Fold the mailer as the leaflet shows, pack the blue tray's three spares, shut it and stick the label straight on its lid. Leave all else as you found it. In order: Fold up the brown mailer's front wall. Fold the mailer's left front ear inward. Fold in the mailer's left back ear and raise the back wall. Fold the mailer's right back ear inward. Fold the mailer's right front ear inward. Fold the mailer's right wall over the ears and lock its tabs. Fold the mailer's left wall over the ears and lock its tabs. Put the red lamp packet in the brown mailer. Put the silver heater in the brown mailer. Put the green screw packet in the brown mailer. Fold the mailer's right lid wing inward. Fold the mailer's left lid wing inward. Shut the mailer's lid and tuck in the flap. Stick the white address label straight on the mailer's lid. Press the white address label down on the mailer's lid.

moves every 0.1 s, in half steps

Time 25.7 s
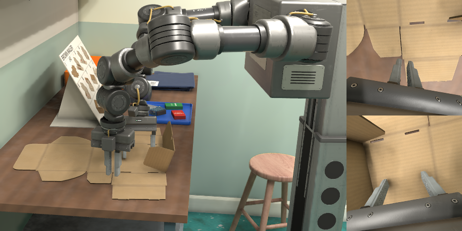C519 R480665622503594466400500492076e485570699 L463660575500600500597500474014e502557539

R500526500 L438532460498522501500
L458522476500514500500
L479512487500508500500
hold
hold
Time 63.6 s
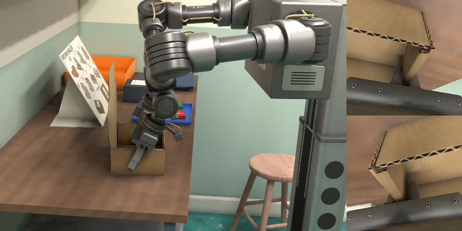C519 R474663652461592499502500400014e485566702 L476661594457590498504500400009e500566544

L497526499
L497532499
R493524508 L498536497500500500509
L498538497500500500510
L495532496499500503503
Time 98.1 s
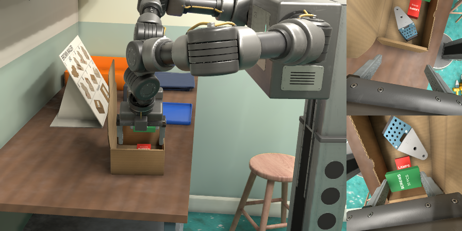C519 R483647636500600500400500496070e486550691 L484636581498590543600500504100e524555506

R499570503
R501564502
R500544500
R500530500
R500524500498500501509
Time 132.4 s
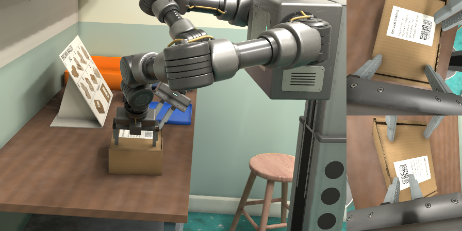C519 R492640629452583473414449497022e488547681 L479646604496588548600503503100e512567521

R484468500502500471500
R464472498502500467500
R457480497499500466500
R459488496500500472500e495494556
R467492496500500479500
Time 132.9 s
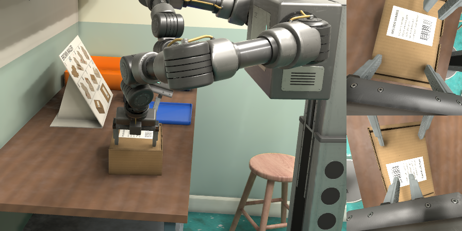C519 R484634629474593474404473497022e486543699 L479646604496588548600503503100e512567521

R482496497500500488500
hold
R496502500
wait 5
R498502501
hold
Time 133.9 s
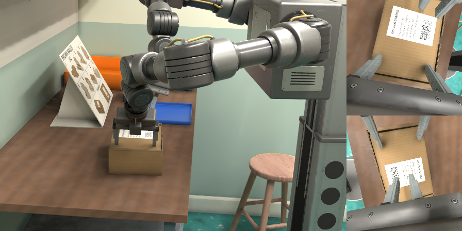C519 R483634629477594474403476497022e486543701 L479646604496588548600503503100e512567521

hold
hold
R484512500506500494490
R469522499515502489500
R455534498522504483500
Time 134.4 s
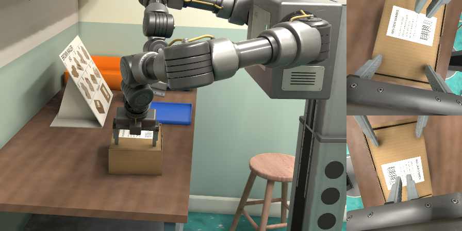C519 R479636629482596480402481497012e486544699 L479646604496588548600503503100e512567521

R445542497529504479500
R443542498529504479500
R451538499526504481500
R469536499516502488500
R486534499
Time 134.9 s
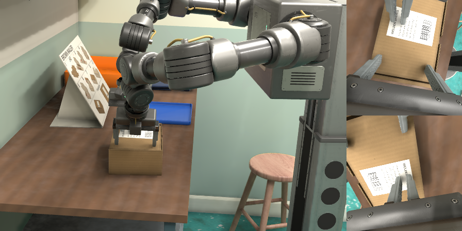C519 R469646628497600500400497497012e488549681 L479646604496588548600503503100e512567521

R496522500
R498508501
R503496501
R514486501
R535486501e500480512
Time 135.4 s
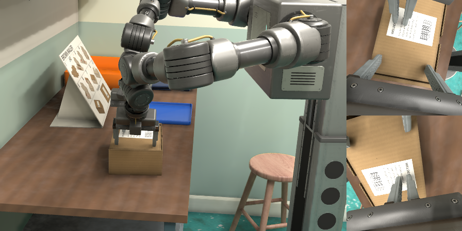C519 R471645628496600500400496497012e488550681 L479646604496588548600503503100e512567521

R550498503
R539516503
R516526500
R500522500
R497508499
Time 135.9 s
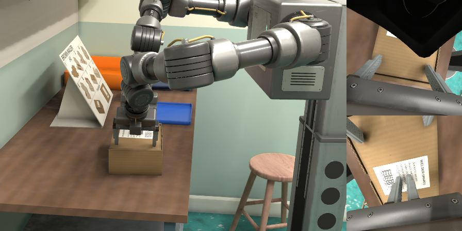C519 R478647629496600500400496497012e488550682 L479646604496588548600503503100e512567521

R504496500
R516486500
R535486501
R548498502
R538516501
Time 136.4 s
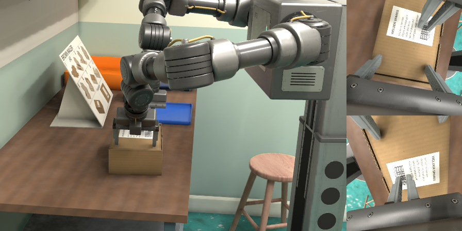C519 R486645629496600500400496497012e488549683 L479646604496588548600503503100e512567521

R516526500
R500522500
hold
hold
R497494502 L503506498
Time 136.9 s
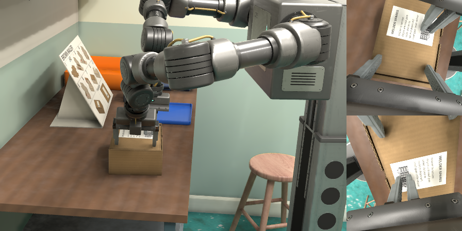C519 R488647629496600500400496497012e487551683 L479646604496588548600503503100e512567521

R494476510499500498500 L504490491
R491456536490500499500e493460564 L505464469
R488444563483500498540 L508438447498500497500
R486444587476500498540 L512428428495500499500
R483452598470500496540 L513436419
